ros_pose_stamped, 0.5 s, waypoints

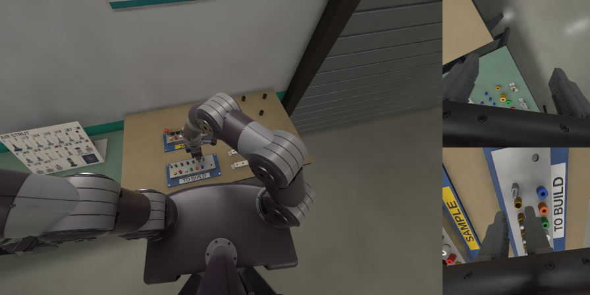R 362 85 117, 0 0 -100, -99 -14 0, 24. L 56 485 308, 0 -1 -100, -89 45 -1, 94. Base. Camera 4 -2 867, 46 -5 -89, -9 -100 0
right_pose: {position: {x: 0.3620, y: 0.0847, z: 0.1166}, orientation: {x: -0.755, y: 0.655, z: -0.001, w: 0.002}}
right_gripper: {position: 0.0243}
left_pose: {position: {x: 0.0561, y: 0.4848, z: 0.3085}, orientation: {x: 0.523, y: -0.852, z: 0.005, w: 0.001}}
left_gripper: {position: 0.0940}
base: {forward: 0.0000, left: 0.0000, turn_left: 0.000}

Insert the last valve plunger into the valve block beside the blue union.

right_pose: {position: {x: 0.4006, y: -0.1028, z: 0.0968}, orientation: {x: -0.755, y: 0.656, z: -0.001, w: -0.002}}
left_pose: {position: {x: 0.0566, y: 0.4838, z: 0.3089}, orientation: {x: 0.523, y: -0.852, z: 0.004, w: 0.001}}
